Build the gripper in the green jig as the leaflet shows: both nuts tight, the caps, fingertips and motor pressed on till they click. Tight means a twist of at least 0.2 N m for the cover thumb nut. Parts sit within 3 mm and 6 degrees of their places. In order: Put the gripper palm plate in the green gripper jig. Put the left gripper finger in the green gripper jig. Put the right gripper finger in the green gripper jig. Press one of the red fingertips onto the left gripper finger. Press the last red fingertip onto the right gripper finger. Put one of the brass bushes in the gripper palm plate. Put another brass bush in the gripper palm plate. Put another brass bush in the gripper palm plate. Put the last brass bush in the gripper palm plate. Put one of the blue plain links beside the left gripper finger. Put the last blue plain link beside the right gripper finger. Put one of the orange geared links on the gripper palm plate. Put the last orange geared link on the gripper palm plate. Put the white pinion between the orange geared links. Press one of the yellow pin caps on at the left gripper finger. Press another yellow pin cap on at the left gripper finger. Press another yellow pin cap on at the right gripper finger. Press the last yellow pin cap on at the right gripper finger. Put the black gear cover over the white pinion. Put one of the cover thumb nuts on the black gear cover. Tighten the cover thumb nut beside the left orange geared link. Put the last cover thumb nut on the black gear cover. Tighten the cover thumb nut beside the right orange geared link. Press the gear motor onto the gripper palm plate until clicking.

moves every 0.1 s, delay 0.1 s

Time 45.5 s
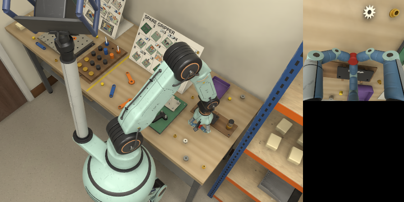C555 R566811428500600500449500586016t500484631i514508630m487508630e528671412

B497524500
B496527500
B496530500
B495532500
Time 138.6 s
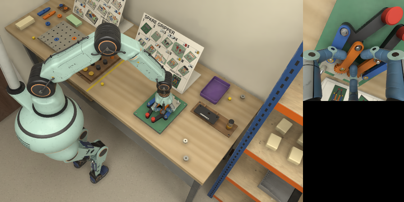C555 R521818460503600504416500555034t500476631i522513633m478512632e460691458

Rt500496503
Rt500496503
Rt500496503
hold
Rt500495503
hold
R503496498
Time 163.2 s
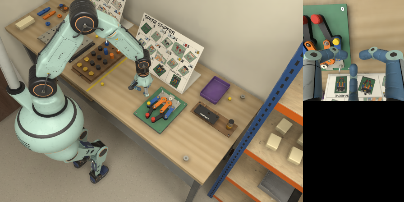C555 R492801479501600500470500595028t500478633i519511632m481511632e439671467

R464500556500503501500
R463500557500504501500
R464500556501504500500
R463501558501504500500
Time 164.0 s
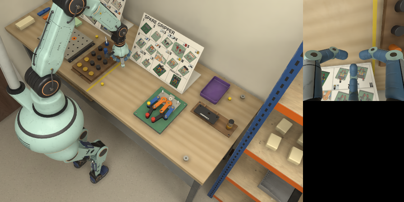C555 R460800529501600499481501598027t500478633i519511632m481511632e423669488

R464500557501503500500
R464501557501503500500
R464501557501504501500
R463501558500504501500
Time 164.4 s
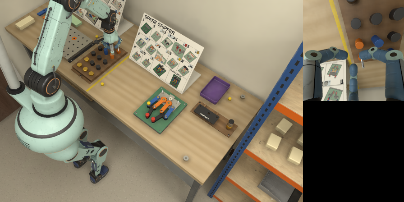C555 R444800554501600500486500599027t500478633i519511632m481511632e416673500

R463501558500504500500
R464501557501504500500
R464501558501504501500
R464504558501503501500
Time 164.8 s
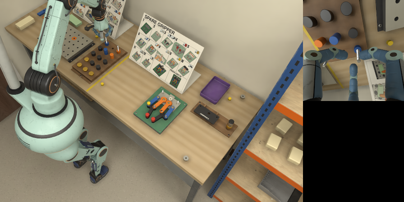C555 R427800579501600499493501600027t500478633i519511632m481511632e409681512

R466511554501503500500
R473527543501504500500
R483542528501503500500
R492542514501502500500
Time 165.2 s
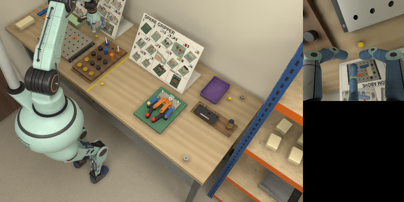C555 R414808599500600499498501600027t500478633i519511632m481511632e402697526

R498533505
R501518500
R501506499
hold
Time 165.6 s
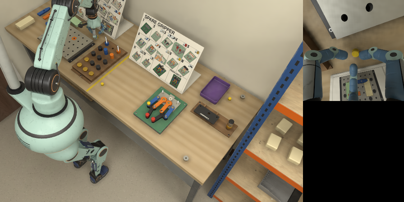C555 R412820602500600499500501600027t500478633i519511632m481511632e402707532

hold
R500512502
R499522504
R499517504
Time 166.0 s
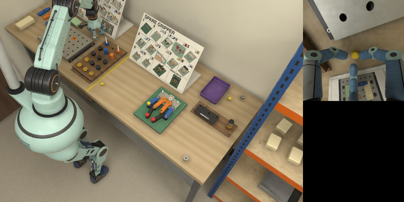C555 R412823602500600500499500600027t500478633i519511632m481511632e402708532

R499505502501500500500
hold
hold
Rt500506500i495497500m505497500
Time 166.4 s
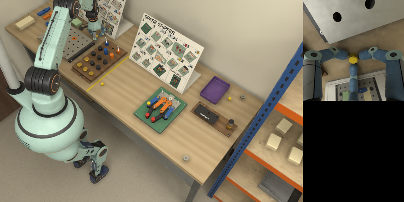C555 R412826603500600500499500600027t500478633i519511632m481511632e402712533

Ri490495500m510494500
Ri491495500
Rt500504500i496498500m504497500
Rt500502498i497498497m503499497
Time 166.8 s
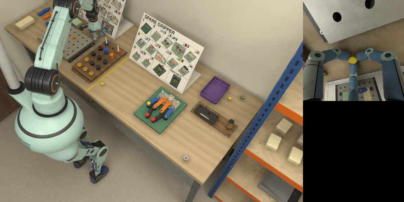C555 R412826603500600501499499600015t500483633i513507634m487507634e402712533

Rt500507495i491495492m509495492
Rt500510492i486492488m514492488
Rt500511492i485492488m515491488
R500498500t500510493i486492489m514492489
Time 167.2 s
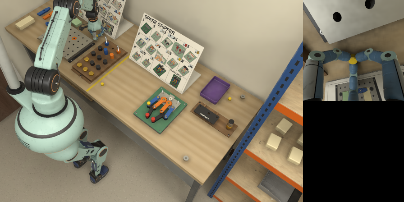C555 R412826603500600500499500600013t500485632i512507632m488507632e402712533

R500487500
R501473499500501500500
R502456497500503500500
R505447492500504500500
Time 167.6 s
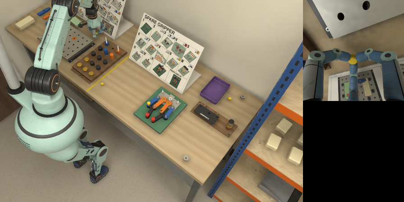C555 R412818603500600501501499600013t500485632i512507632m488507631e402708532

R516454476499505501500
R528468459499506501500
R535484449500506500500
R536495445499506500500
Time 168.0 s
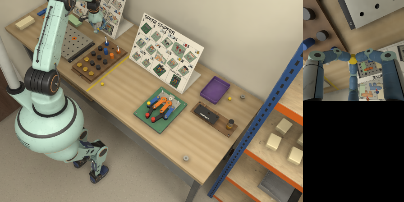C555 R421800590500600501509499600013t500485632i512507632m488507631e404690521

R537500445499506500500
R537500445499506500500
R537500445499506500500
R537500445499506500500
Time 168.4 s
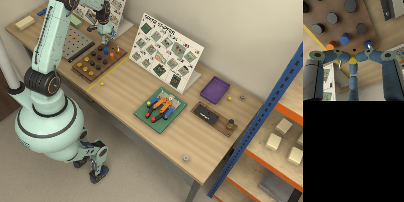C555 R437800566500600501518499598013t500485632i512507632m488507631e412678508

R536500445499506500500
R537500445499506500500
R538500444499507500500
R537500446499507500500
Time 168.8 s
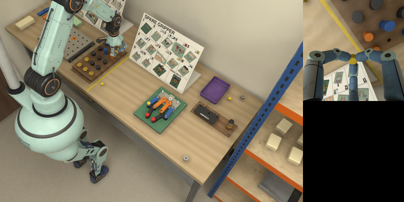C555 R454800542499600501527499596013t500485632i512507632m488507631e419672497

R537500445499506499500
R536500446499506499500
R537500446499506500500
R537500445499506500500
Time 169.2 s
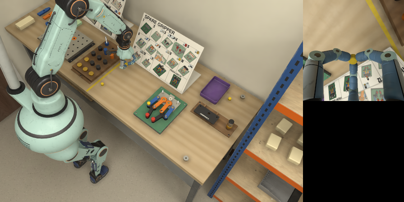C555 R470800518500600501536499593013t500485632i512507632m488507631e426669486

R538501445499506499500
R538501445500506499500
R537500446500506500500
R538500445499506500500
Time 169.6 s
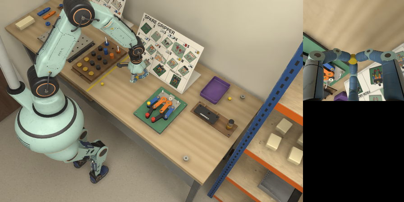C555 R487800493500600501544499590013t500485632i512507632m488507631e434670475

R538501446499506499500
R537503447499506499500
R534512452499506499500i486491489m513491490
R528523460499505500500
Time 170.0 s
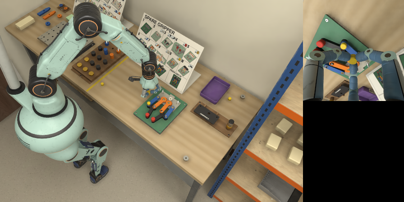C555 R503801470500600501552499585013t500485632i512507632m488507631e443673465

R517529477499504500500
R507528492
R501518499
R500508500
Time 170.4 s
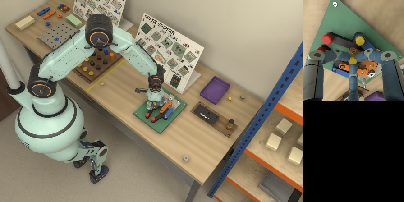C555 R509813461499600501556500583013t500485632i512507632m488507631e453682460

hold
R500501501
hold
R500500500
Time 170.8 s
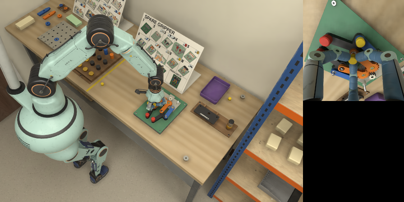C555 R509814461500600500556500583013t500485632i512507632m488507631e454683460

hold
R500501501
R500503502500502500500
R500504501500508500500
R501505500500515500500
R500505500500518500500
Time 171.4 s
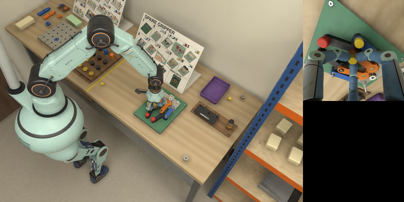C555 R509815462500600500560500580013t500485632i512507632m488507631e454684460

R500504500500517500500
R500502500500511500500
hold
hold
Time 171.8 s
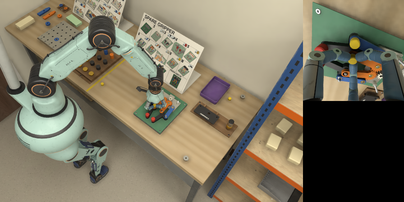C555 R509816462500600501577500564013t500485632i512507632m488507631e455685460

R500503500
R500505500
R500505500
R500506500
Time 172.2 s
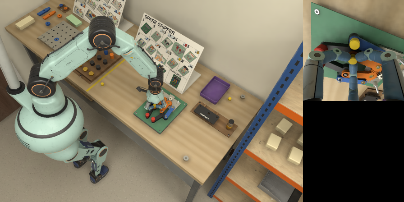C555 R509817461500600501577500564013t500484631i512506631m488507631e456685460

R500506500
hold
hold
R500503500t500505497i493495495m507495495
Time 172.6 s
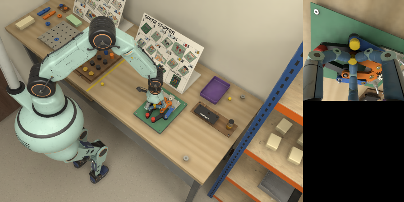C555 R509817462500600501577500564013t500484631i512506631m488507631e456686460

R500501500t500500501i499500500m501500500
R500500500t500498500i502501500m498501500
R500497500t500496500i503502500m497502500
R499492501t500495500i504502500m496502500
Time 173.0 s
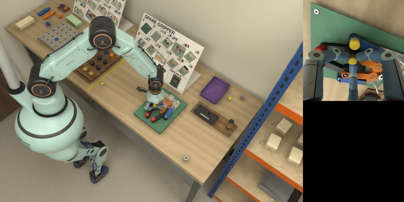C555 R509817462500600501577500564015t500483632i513507632m487507632e456686461

R495486503t500497500
R483484513t500499500i504502500m497502500
R471484523500501500500t500500501i503502501
R464490529m498501501
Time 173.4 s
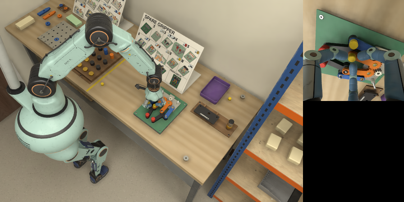C555 R506812464500600501577500564024t500479631i516509631m483509632e452681462

R464497529500502500500t500499501m499501501
R471500524
R480500516i501501500
R489500508
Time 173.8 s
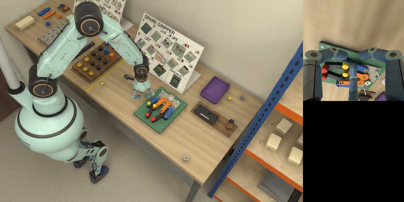C555 R491810476501600500579499562027t500478633i518510632m481510632e443674468

hold
hold
hold
hold
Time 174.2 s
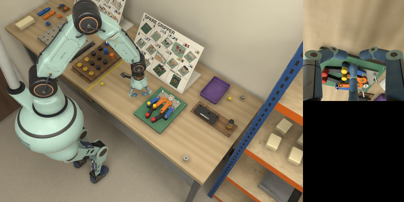C555 R488810478500600501579499562028t500478633i519511632m481511632e442673469

hold
B500499500
B500496500
B501492500
B501489500
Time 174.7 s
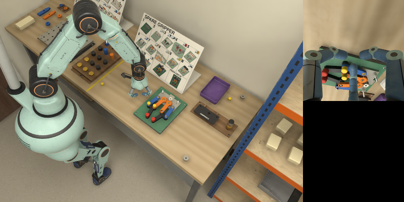C555 R489810477500600501579499562028t500478633i519511632m481511632e442674469

B501486500
B502482500
B502479500
B502477500
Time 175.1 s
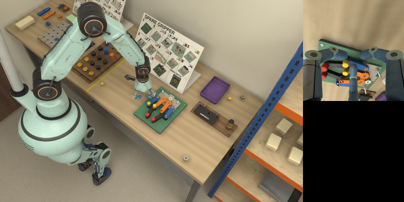C555 R495809474500600501579499562028t500478633i519511632m481511632e447674465

B502474500
R500500500 B502472500
B502470500
B503468500
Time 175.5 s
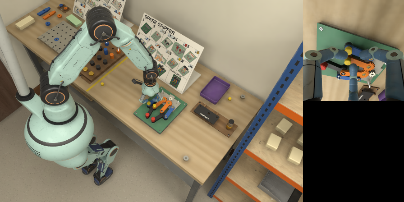C555 R504810467500600501579499562028t500478633i519511632m481511632e456674459

B503465500
B503464500
B503463500
B503463500
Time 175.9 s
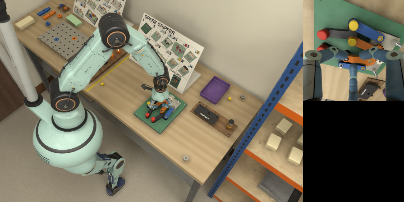C555 R517810458500600501579499562028t500478633i519511632m481511632e469674450

B503461500
B504462500
B504461500
B503461499
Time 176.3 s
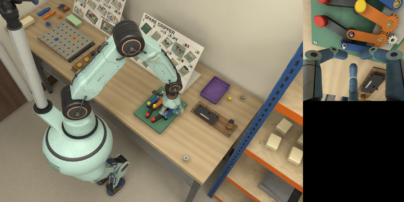C555 R531810449500600501579499562028t500478633i519511632m481511632e482674441

B503461499
B503462500
B503463500
B503465500
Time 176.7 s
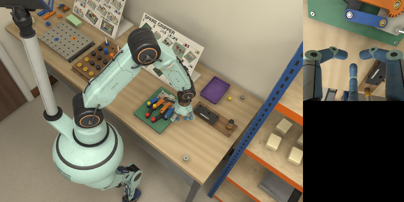C555 R545810439500600501579499562028t500478633i519511632m481511632e497674431

B503466500
B503468500
B503469500
B502472500
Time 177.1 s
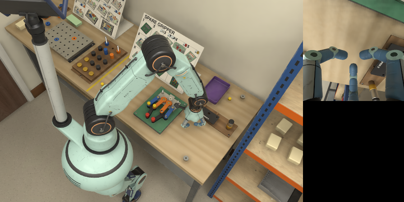C555 R557810431500600501579499562028t500478633i519511632m481511632e509674423

B502474500
B502478500
B502480500
B501482500
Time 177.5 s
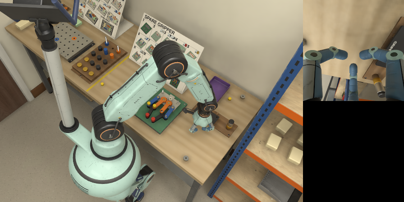C555 R566810424500600501579500562028t500478633i519511632m481511632e518674416

B501486500
B501489500
B501492500
B500495500
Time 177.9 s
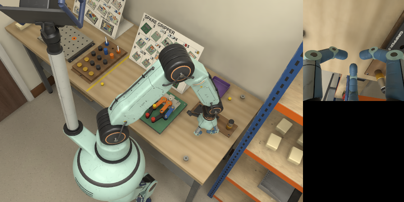C555 R571810421500600501579499562028t500478633i519511632m481511632e524674413

hold
hold
hold
hold
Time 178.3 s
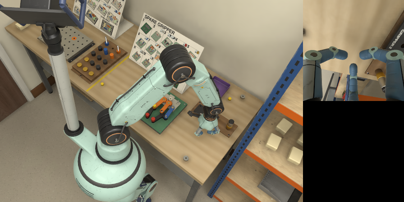C555 R571810420500600501579499562028t500478633i519511632m481511632e525674412

hold
hold
hold
R494490504
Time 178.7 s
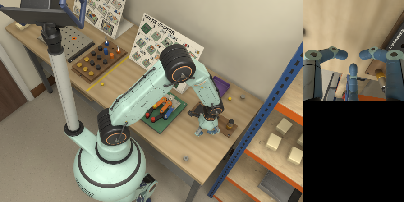C555 R571810420500600501579499562028t500478633i519511632m481511632e525674412

R486481509500501500500
R468484518
R453492527500501500500
R444497533500502500500
